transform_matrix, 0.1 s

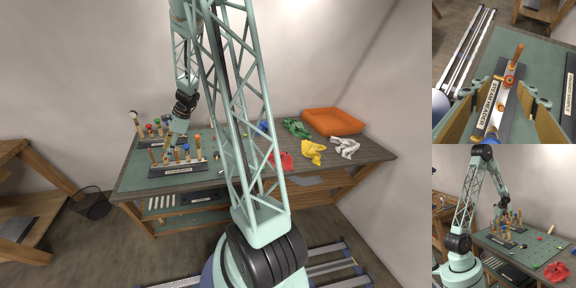R 663 -81 190, 22 41 -88, 90 -44 2, 63. Base. Head -45 41. Camera 38 151 766, 53 -53 -66, -71 -70 0
matrix: 0.376 0.900 0.219 0.663 0.800 -0.435 0.414 -0.081 0.468 0.019 -0.884 0.190; gripper: 0.063
base: 0.000 0.000 0.000
head: -0.792 0.723

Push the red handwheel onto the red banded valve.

matrix: 0.389 0.897 0.212 0.670 0.802 -0.443 0.401 -0.106 0.453 0.014 -0.891 0.210
